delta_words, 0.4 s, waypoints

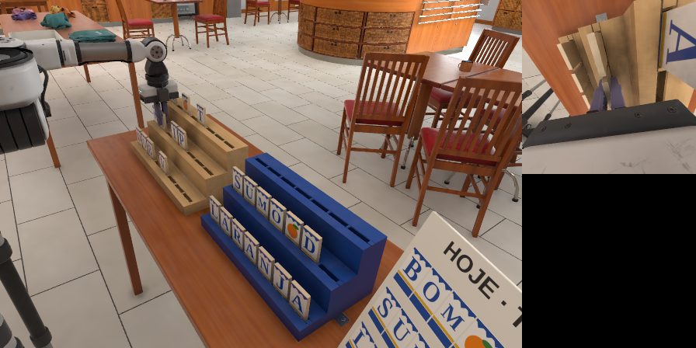R -310 469 1084, 0 100 0, 82 0 57, 8. Base. Camera 592, 1 52 85, 100 -2 0

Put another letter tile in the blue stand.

R up 22 close 7
